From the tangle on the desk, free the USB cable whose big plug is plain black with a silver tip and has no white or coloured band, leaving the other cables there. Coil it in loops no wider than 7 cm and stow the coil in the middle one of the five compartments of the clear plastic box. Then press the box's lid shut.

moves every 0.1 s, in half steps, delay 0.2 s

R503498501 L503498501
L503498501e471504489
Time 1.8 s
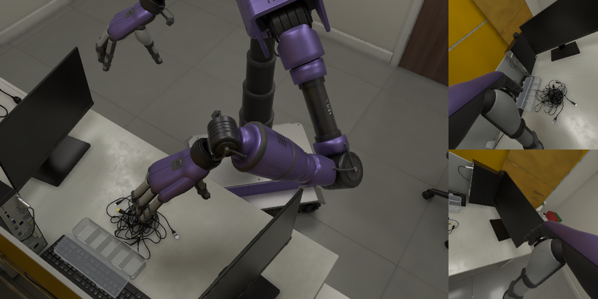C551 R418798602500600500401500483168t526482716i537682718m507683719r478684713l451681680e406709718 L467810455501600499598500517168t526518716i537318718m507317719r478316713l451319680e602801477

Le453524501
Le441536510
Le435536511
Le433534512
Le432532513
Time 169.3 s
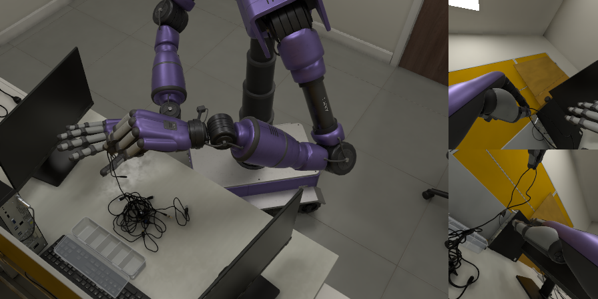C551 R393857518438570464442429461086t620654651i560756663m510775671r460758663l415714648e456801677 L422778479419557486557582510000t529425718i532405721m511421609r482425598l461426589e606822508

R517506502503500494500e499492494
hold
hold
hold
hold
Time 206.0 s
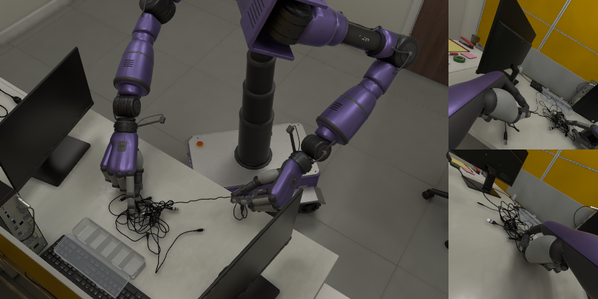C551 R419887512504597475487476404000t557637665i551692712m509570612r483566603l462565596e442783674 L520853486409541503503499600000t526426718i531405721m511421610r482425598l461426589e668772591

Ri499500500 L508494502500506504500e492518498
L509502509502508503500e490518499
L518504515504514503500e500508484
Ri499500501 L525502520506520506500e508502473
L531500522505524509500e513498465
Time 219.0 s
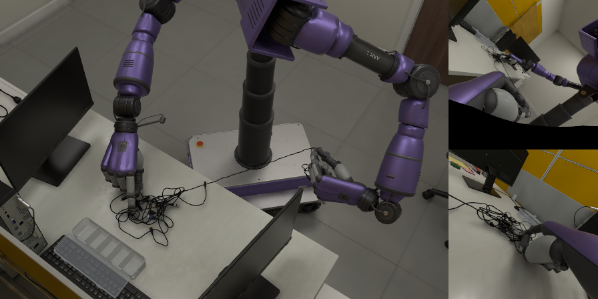C551 R419886512504597475488475404000t557637665i551691712m509570612r483566603l462565596e442783675 L601852537478505598598500522000t526426718i531405721m511421610r482425598l461426589e673771549

L531502510503512501500e498498485
L528502509501510502500e499498487
L525502509500510500500e500498491
Le500498491
L505500502
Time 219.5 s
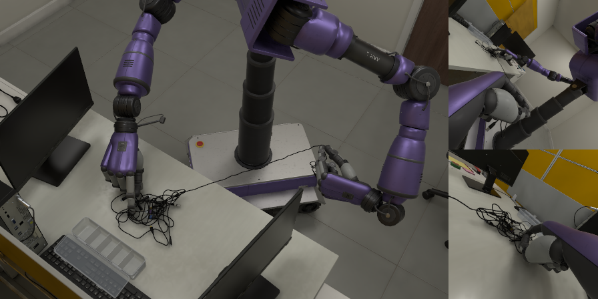C551 R419887512504597475488476404000t557637665i550693712m509570612r483566603l462565596e442783674 L608853539485504599599500515000t526426718i531405721m511421610r482425598l461426589e673772547

hold
hold
hold
hold
hold
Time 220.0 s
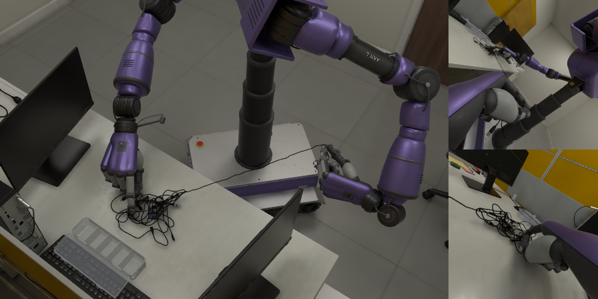C551 R419886512504597475488476404000t557637665i550693712m509570612r483566603l462565596e442783674 L609853540487503599599500513000t526426718i531405721m511421610r482425598l461426589e672772547

Ri499500500
hold
hold
hold
L512504505502504492500e501498506
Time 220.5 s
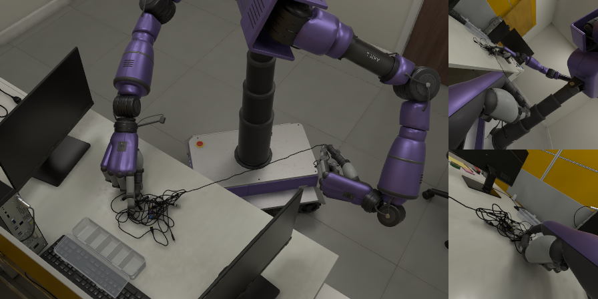C551 R419886512504597475488476404000t557637665i550692712m509570612r483566603l462565596e442783674 L609853540487503599599500513000t526426718i531405721m511421610r482425598l461426589e672772547

L522508511504508482500e502498512
L528512514505512476500e502498515
L531512515504512475500e502498512
Ri499500501 L531512515504514475500e502496512
L531512515504514475500e501496511
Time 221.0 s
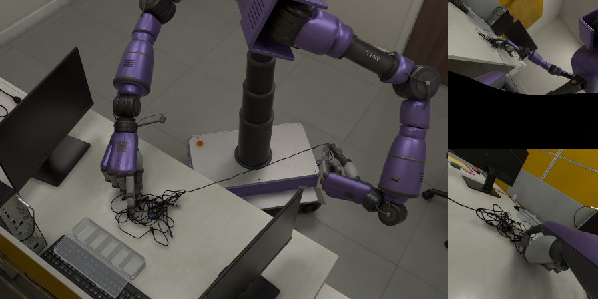C551 R419886512504597475488476404000t557637665i550692712m509570612r483566603l462565596e442783674 L615855542494501600598483506000t526426718i531405720m511421610r482425598l461426589e673772550

L531512515504514475500e500498509
Ri500499500 L531512515504514475500e501498506
L531514515503514473500e501498502
L531514515503514473500e501496502
L531512515504514475500e500498500
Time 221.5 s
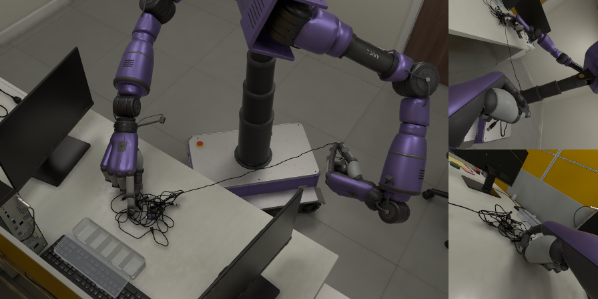C551 R419886512504597475487476404000t557637665i550692713m509570612r483566603l462565596e442783674 L623858546505497600592461494000t526426718i531405720m511421610r482425598l461426589e673772552

Ri500500499 L529512516504516475500e500500500
L531514515504516475500e501498497
L531514515502514476500e500500496
L531514515502514476500e500498496
L529512516502514476500e501498493
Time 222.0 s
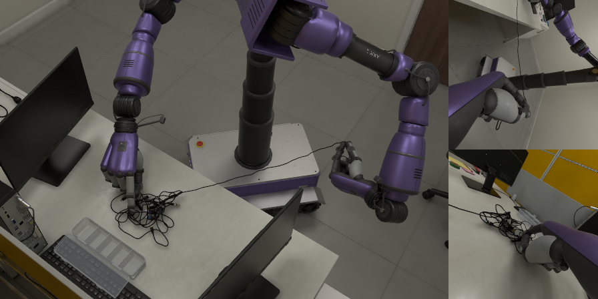C551 R419887512504597475487476404000t557637665i551692712m509570612r483566603l462565596e442783674 L631861550515489598577440482000t526426718i531405720m511421610r482425598l461426589e673772552

L526510513503512480500e501498493
Ri499500501 L518508508501510486500
L509504504
L504502503
hold
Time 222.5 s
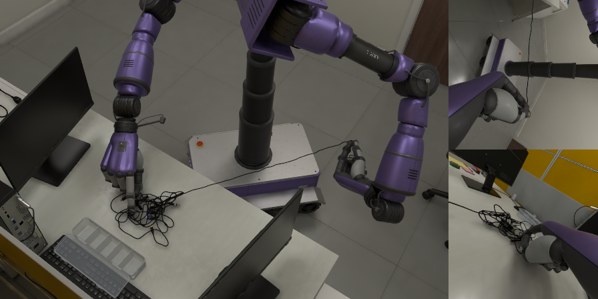C551 R419886512504597475487476404000t557637665i551692712m509570612r483566603l462565596e442783674 L638863553521482596563427473000t526426718i531405720m511421610r482425598l461426589e673771550

L503500501
L503500501500500500500
hold
hold
hold
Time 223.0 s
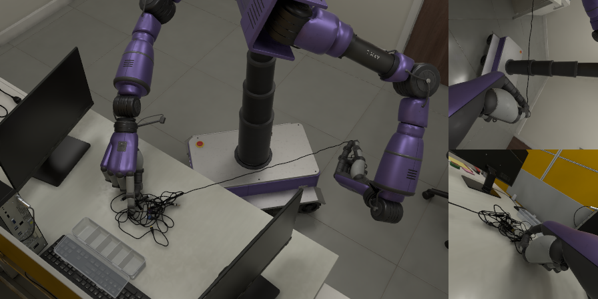C551 R419886512504597475487475404000t557637665i550692713m509570612r483566603l462565596e442783674 L638863553521483596563427473000t526426718i531405720m511421610r482425598l461426589e673771550

hold
hold
Ri499500499
hold
hold
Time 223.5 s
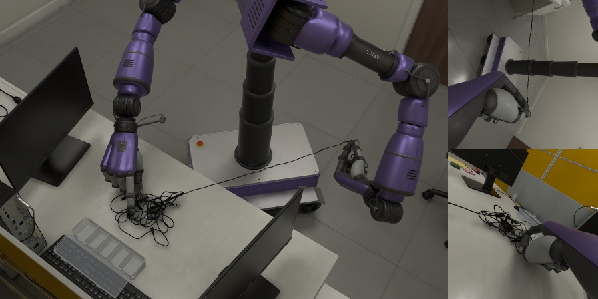C551 R419886512504597475487475404000t557637665i550692713m509570612r483566603l462565596e442783674 L638863553521483596563427473000t526426718i531405720m511421610r482425598l461426589e673771550

L512504505500504496500e499502503
L520508512501506493500e499502507
L525508516501506493500e499502510
Ri499501501 L525508516501506493500e499502507
L527508515500508491500e500500509
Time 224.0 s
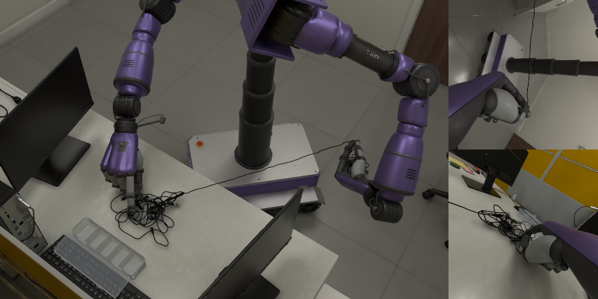C551 R419887512504597475487476404000t557637665i550692712m509570612r483566603l462565596e442783674 L641864555523482596559425471000t526426718i531405720m511421610r482425598l461426589e673772552

L526510513500508491500e500500509
L524508514499508494500e500500504
Ri499500500 L525508516499508494500e501500506
L527508515500508491500e500500509
Ri499500500 L527508515500508491500e499500507
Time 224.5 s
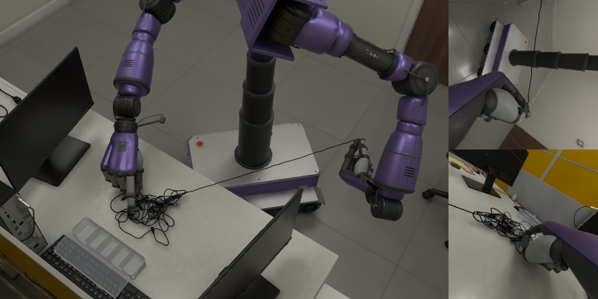C551 R419886512504597475488475404000t557637665i550693713m509570612r483566603l462565596e442783675 L648866559527480594551420468000t526426718i531405720m511421610r482425598l461426589e673772554

L525508516499508494500e499500507
Ri500499500 L522510515499508494500e500500504
Ri500499499 L524510514500508491500e500500504
L524508514500508491500e499502507
L523508512499508494500e499500507
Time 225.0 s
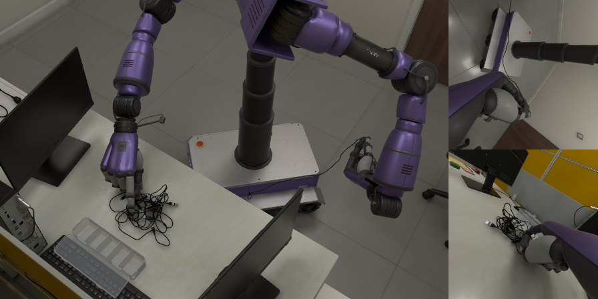C551 R419887512504597475487476404000t557637665i550692713m509570612r483566603l462565596e442783674 L654868563531477592543417465000t526426718i531405720m511421610r482425598l461426589e673772556

L520508512498508497500e501500506
L513504507499504498500
Ri501500501
hold
hold
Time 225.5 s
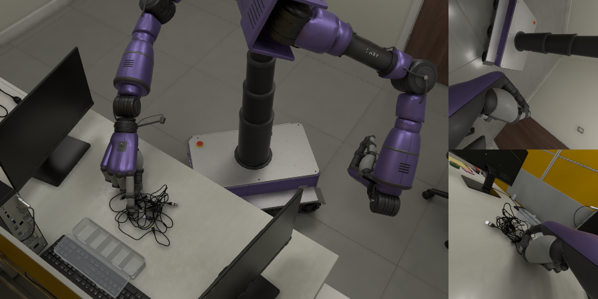C551 R419887512504597475487476404000t557637665i550692712m509570612r483566603l462565596e442783674 L659869565534476591537415463000t526426718i531405720m511421610r482425598l461426589e673772557

hold
hold
hold
Ri499499500
hold
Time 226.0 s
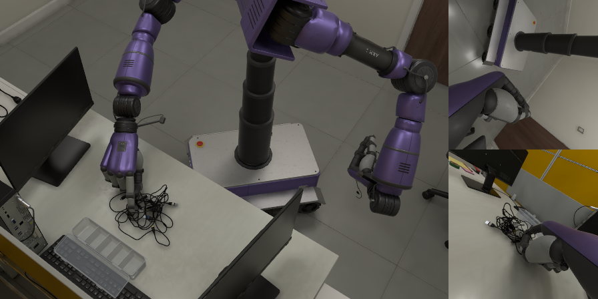C551 R419887512504597475487476404000t557637665i551692713m509570612r483566603l462565596e442783674 L659869565534476591537415464000t526426718i531405720m511421610r482425598l461426589e673772557

hold
hold
hold
hold
Ri500501500
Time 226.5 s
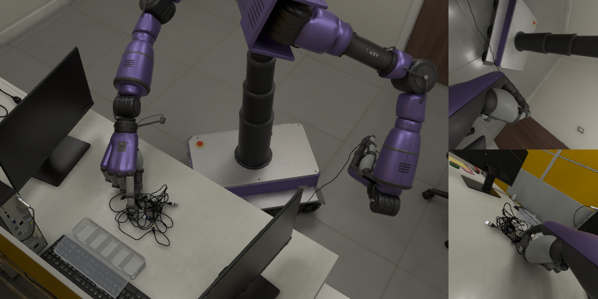C551 R419887512504597475487476404000t557637665i550692712m509570612r483566603l462565596e442783674 L659869565534476591537415464000t526426718i531405720m511421610r482425598l461426589e673772557

hold
hold
hold
hold
hold
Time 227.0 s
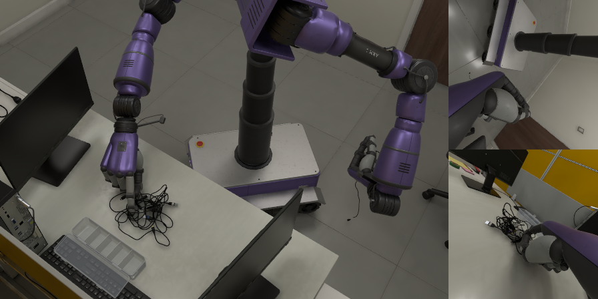C551 R419887512504597475487476404000t557637665i550693712m509570612r483566603l462565596e442783674 L659869565534476591537415464000t526426718i531405720m511421610r482425598l461426589e673772557

Ri500499500
hold
hold
hold
hold
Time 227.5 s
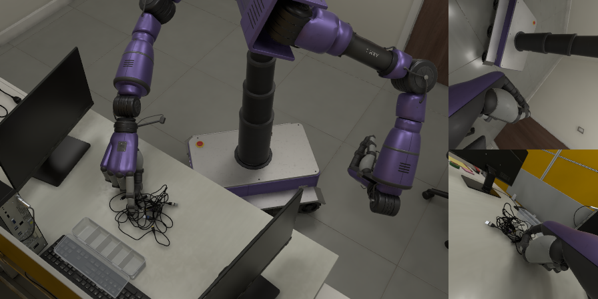C551 R419887512504597475487476404000t557637665i551692712m509570612r483566603l462565596e442783674 L659869565534476591537415464000t526426718i531405720m511421610r482425598l461426589e673772557

hold
hold
hold
hold
hold
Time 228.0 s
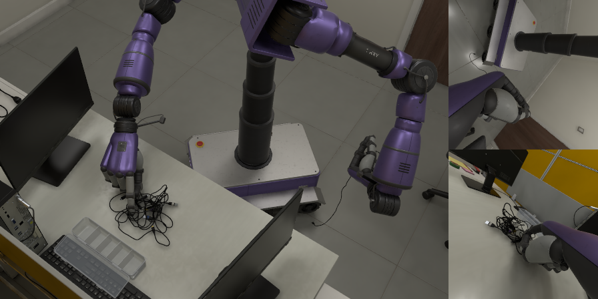C551 R419887512504597475487476404000t557637665i551692712m509570612r483566603l462565596e442783674 L659869565534476591537415464000t526426718i531405720m511421610r482425598l461426589e673772557

hold
Ri499500500
hold
hold
hold
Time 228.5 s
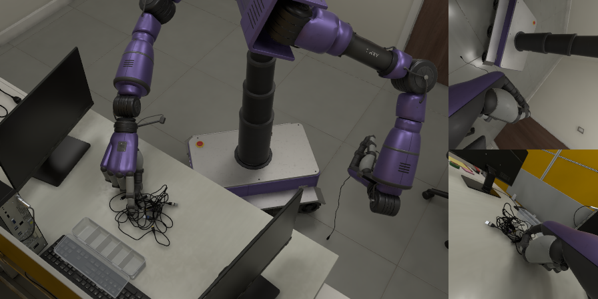C551 R419887512504597475487476404000t557637665i550692712m509570612r483566603l462565596e442783674 L659869565534476591537415464000t526426718i531405720m511421610r482425598l461426589e673772557

hold
hold
hold
hold
Ri501500500
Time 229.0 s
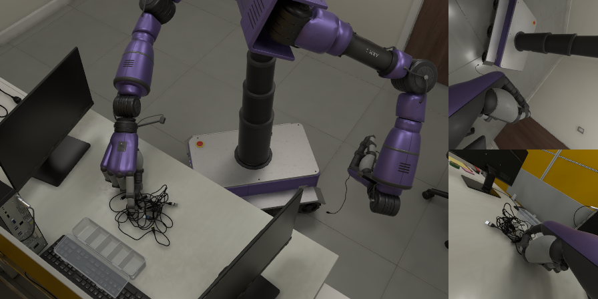C551 R419887512504597475487476404000t557637665i550692712m509570612r483566603l462565596e442783674 L659869565534476591537415464000t526426718i531405720m511421610r482425598l461426589e673772557

hold
hold
hold
hold
hold
